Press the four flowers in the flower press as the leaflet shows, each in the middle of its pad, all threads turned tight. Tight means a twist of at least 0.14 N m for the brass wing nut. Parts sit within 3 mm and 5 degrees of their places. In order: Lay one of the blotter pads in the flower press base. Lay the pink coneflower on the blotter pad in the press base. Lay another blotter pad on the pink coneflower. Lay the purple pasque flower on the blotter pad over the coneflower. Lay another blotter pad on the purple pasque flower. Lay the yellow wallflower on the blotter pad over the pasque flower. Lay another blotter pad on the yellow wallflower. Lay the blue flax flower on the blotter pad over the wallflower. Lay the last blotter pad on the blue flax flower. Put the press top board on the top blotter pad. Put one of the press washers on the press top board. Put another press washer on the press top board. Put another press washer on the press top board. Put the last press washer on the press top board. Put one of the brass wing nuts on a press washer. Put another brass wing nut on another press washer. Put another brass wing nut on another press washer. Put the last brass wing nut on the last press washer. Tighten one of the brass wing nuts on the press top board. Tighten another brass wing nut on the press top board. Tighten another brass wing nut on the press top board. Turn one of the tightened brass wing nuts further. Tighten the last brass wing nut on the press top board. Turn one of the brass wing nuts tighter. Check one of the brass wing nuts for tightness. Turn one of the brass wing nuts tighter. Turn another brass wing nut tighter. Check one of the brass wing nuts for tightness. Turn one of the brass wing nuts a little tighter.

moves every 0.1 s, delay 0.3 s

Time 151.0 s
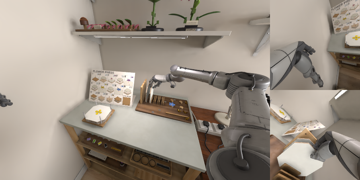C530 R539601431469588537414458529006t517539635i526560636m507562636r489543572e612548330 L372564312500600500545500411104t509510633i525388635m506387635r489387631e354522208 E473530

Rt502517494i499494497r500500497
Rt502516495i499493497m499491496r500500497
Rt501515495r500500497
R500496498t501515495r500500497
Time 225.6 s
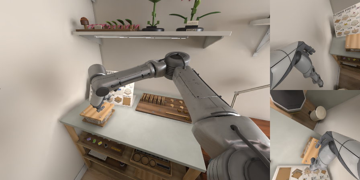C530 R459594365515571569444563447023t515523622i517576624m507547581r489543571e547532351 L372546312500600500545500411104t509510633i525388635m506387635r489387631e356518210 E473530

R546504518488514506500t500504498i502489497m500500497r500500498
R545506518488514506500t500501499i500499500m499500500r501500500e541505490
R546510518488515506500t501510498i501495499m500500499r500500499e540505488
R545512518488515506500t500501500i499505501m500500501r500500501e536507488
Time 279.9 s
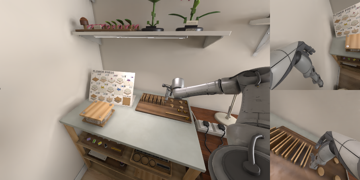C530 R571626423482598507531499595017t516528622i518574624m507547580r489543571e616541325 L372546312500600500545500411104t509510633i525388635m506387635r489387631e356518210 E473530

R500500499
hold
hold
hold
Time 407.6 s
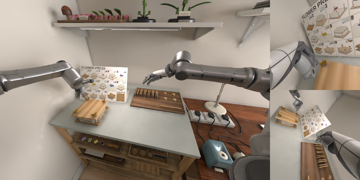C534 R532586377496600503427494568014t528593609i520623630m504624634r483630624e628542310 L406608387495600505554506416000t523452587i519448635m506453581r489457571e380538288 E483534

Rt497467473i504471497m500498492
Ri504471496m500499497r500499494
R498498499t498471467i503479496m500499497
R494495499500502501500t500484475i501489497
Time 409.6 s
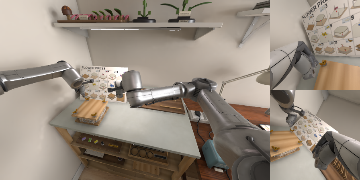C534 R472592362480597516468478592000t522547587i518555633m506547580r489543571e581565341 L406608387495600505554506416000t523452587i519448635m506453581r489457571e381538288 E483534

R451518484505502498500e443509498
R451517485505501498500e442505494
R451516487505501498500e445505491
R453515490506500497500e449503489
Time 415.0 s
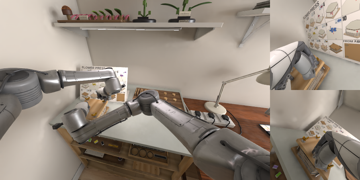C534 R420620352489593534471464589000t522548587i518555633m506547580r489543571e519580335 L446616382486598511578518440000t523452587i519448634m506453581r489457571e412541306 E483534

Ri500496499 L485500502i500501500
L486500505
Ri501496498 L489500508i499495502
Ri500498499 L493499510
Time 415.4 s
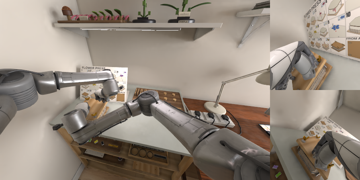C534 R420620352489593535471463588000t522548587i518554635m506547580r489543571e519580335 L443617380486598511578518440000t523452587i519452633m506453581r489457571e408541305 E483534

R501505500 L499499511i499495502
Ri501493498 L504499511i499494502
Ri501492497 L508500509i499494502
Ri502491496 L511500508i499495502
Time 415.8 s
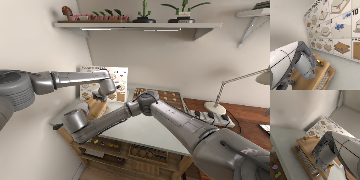C534 R420620353489593535471463588000t522548587i518554635m506547581r489543571e519580335 L438617383486598511578518440000t522453587i519452633m506453581r489457571e407541305 E483534

L514499505
Ri502491496 L516499501
Ri502490496 L515499496i500502499
Ri500495498 L513499493
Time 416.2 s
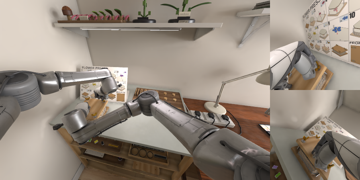C534 R420620353489593535471463588000t522548587i518552634m506547581r489543571e519580335 L441617387486598511578518440000t522453587i518444636m506453581r489457571e411542306 E483534

Ri501488495 L509499491i501504499
Ri501491497 L505499489i501503499
Ri502491496 L500499487
Ri502488494 L496499487i500504499
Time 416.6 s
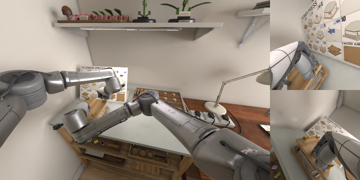C534 R420620353489593535471463588000t522548587i519551634m506547581r489543571e519580335 L446617386486598511578518440000t522452587i518445635m506453581r489457571e414542307 E483534

L492499489i500503499
L487499490499499500500i500503499
Ri498493497 L483500492
Ri498494497 L480501495
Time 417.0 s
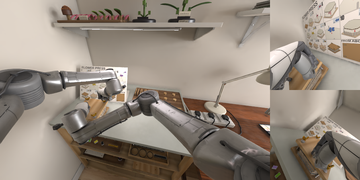C534 R420620352489593535471463588000t522548587i521549633m506547581r489543571e519580335 L447617382486598512578518440000t522452587i519448634m506453581r489457571e412541306 E483534

L481500500
L484500505
Ri501494497 L488501509i497488506
L492502511i497486506
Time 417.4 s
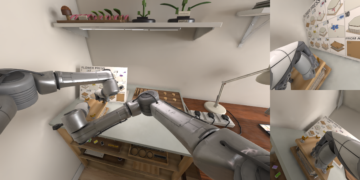C534 R420620352488593535471463588000t522548587i521543631m506547581r489543571e519580335 L442617380486598511578517440000t522453587i521460630m506453581r489457571e408540305 E483534

Ri501495498 L496502512i496484507
L501502512i496482507
L505503512i495480506
Ri501494497 L510503511i495480506
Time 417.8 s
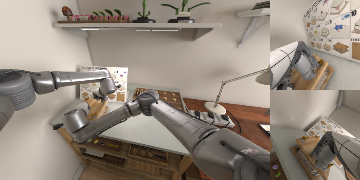C534 R420620353489593535471463589000t522548587i520544631m506547581r489543571e519580336 L439616383487599510578517440000t522454587i521461629m506453581r489457571e407541305 E483534

Ri501494497 L513503508i495479505
Ri500496497 L513503505i495481505
Ri499498499 L511502499i496483504
Ri498501500 L509500493
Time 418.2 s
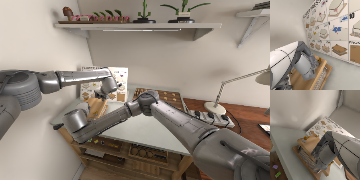C534 R420621353489593535471463588000t522547587i520545632m506547581r489543571e519580336 L441616387486599510578517440000t522453587i519453633m506453581r489457571e411542307 E483534

L506499489i497490501
Ri498501500 L502499488i498496500
L498499489i500504499
L495500490i501507499
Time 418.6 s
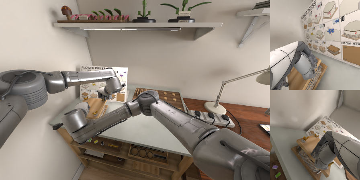C534 R420620352488593534471464589000t522548587i520544631m506547581r489543571e519580335 L446617386486598511578517440000t522453587i517436638m506453581r489457571e415542307 E483534

Li502511497
L499500497
hold
Li500502499
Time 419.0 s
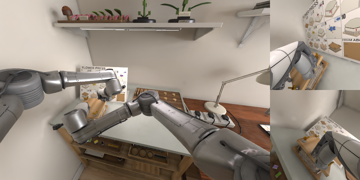C534 R420621352489593535471464589000t522548587i520545632m506547581r489543571e519580335 L446617381486598511578518440000t522452587i517440637m506453580r489457571e412541306 E483534

Li500502500
Li500502500
Ri499499499
L500500500i500499500
hold
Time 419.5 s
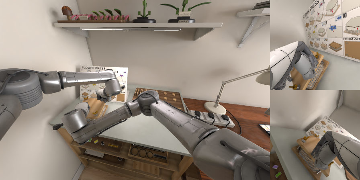C534 R420620352489593535471464589000t522548587i520545632m506547581r489543571e519580335 L446617381486598511578517440000t522452587i519449634m506453580r489457571e412541306 E483534

Ri499498499 Li500498501
hold
Ri499497499
Ri500496499
Ri500496498 L500499500
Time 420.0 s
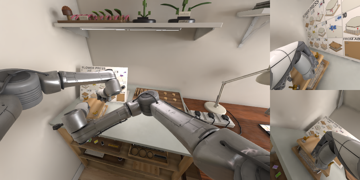C534 R420620352489593535471464589000t522548587i520545631m506547581r489543571e519580335 L446617381486598511578517440000t522453587i519451634m506453580r489457571e412541306 E483534

hold
hold
hold
R501506499
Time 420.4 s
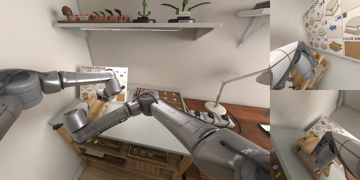C534 R420620352489593535471463588000t522548587i520544632m506547581r489543571e519580335 L446617381486598511578517440000t522453587i519449634m506453580r489457571e412541306 E483534

hold
Ri500496498
L499500499
L494500497
Ri501495498 L489500495
L486499497
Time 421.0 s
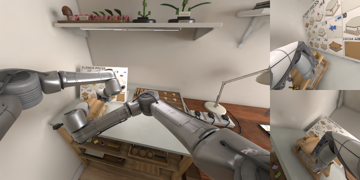C534 R420620353488593535471463588000t522548587i520545631m506547581r489543571e519580335 L446617381486598511578517440000t522453587i519449634m506453580r489457571e412541306 E483534

L487500500
L488500504
L491500507
L495499509
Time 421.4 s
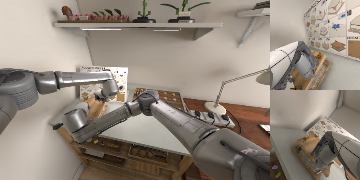C534 R420620353488593535471463589000t522548587i520544631m506547581r489543571e519580335 L442617380486598511578518440000t522453587i519449634m506453580r489457571e408540305 E483534

Ri500496498 L499499510
L503499513i499496501
L508499514
L512499512i499496501
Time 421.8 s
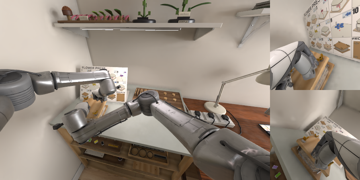C534 R420620353489593535471463588000t522548587i520545632m506547581r489543571e519580336 L438618382486599510578517440000t522453587i520453633m506453580r489457571e407541305 E483534

Ri498505502 L515499506i499496501
Ri498508504 L515498500
Ri498509504 L515498495i499497501
L512499493i500498501
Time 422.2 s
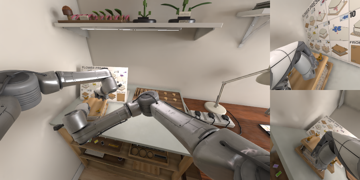C534 R420622352489593534471464589000t522548587i520542630m506547581r489543571e520580335 L441618387486599510578517440000t522453587i519452633m506453580r489457571e412542306 E483534

Ri499504502 L508500492
Ri499504501 L505500490i500498501
L501500489
L497499488
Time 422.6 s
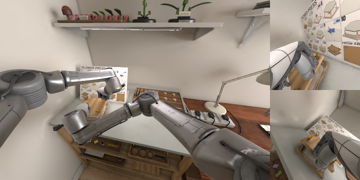C534 R420622352489593534471464589000t522548587i519549634m506547581r489543571e519580335 L446617386486598511578518440000t522453587i519450634m506453580r489457571e415542307 E483534

L492499489e488502496
L489499492e487505496
Ri499505502 L488500495e489503496
L488500498
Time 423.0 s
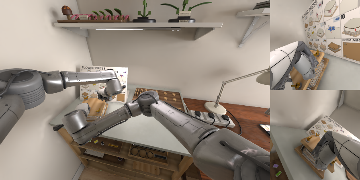C534 R420622352489593534471464589000t522547587i519549633m506547581r489543571e519580335 L447618382486598511578518440000t522453587i519449634m506453580r489457571e413541306 E483534

L489499500
Ri499507502 L494499501
hold
Ri499507502
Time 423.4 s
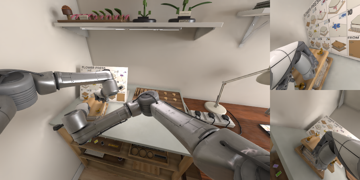C534 R420622352489593534471464589000t522547587i519549634m506547581r489543571e519580335 L442617380486598511578518440000t522453587i519449634m506453580r489457571e408541305 E483534

L501499499
Ri499508502
hold
L498500502
Ri498509503 L495500505
L496499508
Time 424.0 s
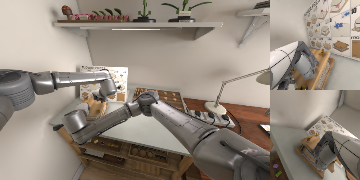C534 R420622352489593534471464589000t522547587i519549634m506547581r489543571e519580335 L440617380486598511578517440000t522453587i519449634m506453580r489457571e407541304 E483534

L499499510
Ri498510503 L504499510
L507500509
L511499507
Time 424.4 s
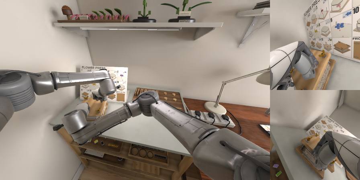C534 R420622352489593534471464589000t522547587i519550634m506547581r489543571e519580335 L438617382486598510578517440000t522453587i519449634m506453580r489457571e407541304 E483534

Ri498510503 L513499504
L515499502
L514500498
Ri499507502 L512499494
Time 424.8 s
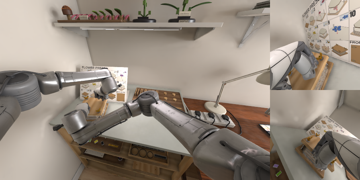C534 R420622352489593534471464589000t522548587i518553635m506547581r489543571e519580335 L441617386486599510578517440000t522453587i519449634m506453580r489457571e411542306 E483534

Ri499506502 L509499492
L506500490
L502500489
Ri499507502 L500499491
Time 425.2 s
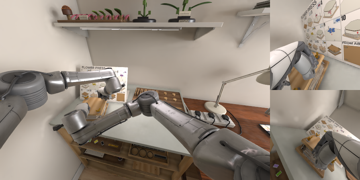C534 R420622352489593534471464589000t522548587i518553635m506547581r489543571e519580335 L446617386486598511578517440000t522453587i519449634m506453580r489457571e415543307 E483534

hold
L500499500
Ri499505501 L500498504
R501493501 L500494504
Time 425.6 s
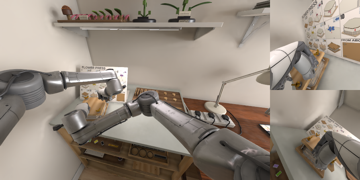C534 R420622352489593534471464589000t522548587i518553635m506547581r489543571e519580335 L447617382486598511578518440000t522453587i519449634m506453580r489457571e413542307 E483534

R501484500i499504501e500489503 L499488502
R501477500 L496486500
R500475499i500500501 L492487498
R500477498i501497499 L491489498
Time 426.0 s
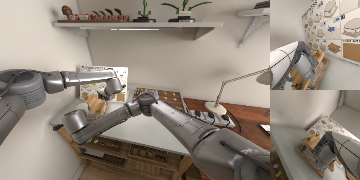C534 R420621352489593534471464589000t522548587i518553634m506547581r489543571e519580335 L447617383486598510578517440000t522453587i519449634m506453580r489457571e414541307 E483534

R500480499i501495499 L493491498
R501487499 L497494499
L499497499
hold
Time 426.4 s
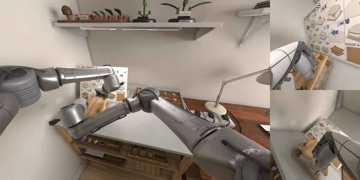C534 R420612352489593534471464589000t522548587i518554635m506547581r489543571e519575336 L444612383486598511578517440000t522453587i519449634m506453580r489457571e411538305 E483534

hold
hold
hold
hold
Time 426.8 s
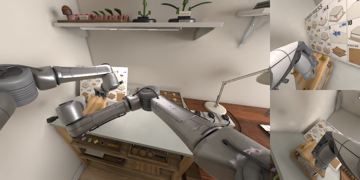C534 R420609352489593534471464589000t522548587i519552635m506547581r489543571e519573336 L443610383486598511578517440000t522453587i519449634m506453580r489457571e410537305 E483534

R500499499 L501499498
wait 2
R508506510 L498501516
R514514519500501501500e517506505 L496504531
R512518516e513508503 L500506524
R505516506e505508500 L505504508
